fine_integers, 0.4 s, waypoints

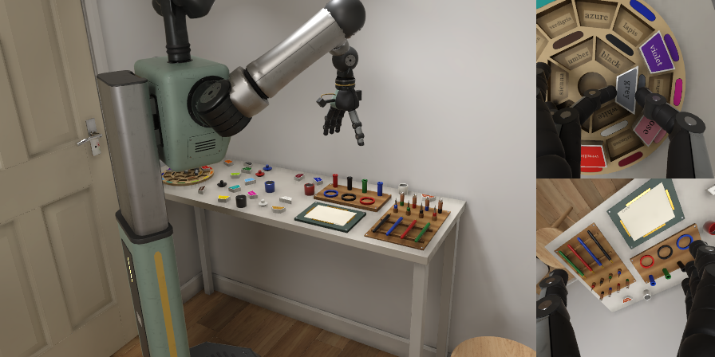R 518 -114 311, 0 0 -100, 0 100 0, 126, tips 0 -75 145, 23 74 147, 0 74 147, -23 74 147. L 244 672 34, -42 5 -90, 4 100 3, 18, tips 0 19 145, 23 -83 143, 0 -17 147, -23 -87 141. Base. Camera -399 -1347 797, 43 82 -38, 88 -48 -6
51802,-11364,31098,-10,31385,41,12610,0,-7531,14509,2303,7365,14673,0,7365,14673,-2303,7365,14673,24437,67234,3436,-505,-27008,-544,1830,0,1925,14526,2303,-8263,14271,0,-1675,14697,-2303,-8730,14103,0,0,0

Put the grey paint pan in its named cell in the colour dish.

51837,-11345,31105,-9,31393,38,12610,0,-7528,14510,2303,7360,14675,0,7360,14675,-2303,7360,14675,24401,67409,3097,-712,-26948,356,360,0,1294,14344,2303,-8256,14278,0,-690,14382,-2303,-9062,13792,-9,2,-4
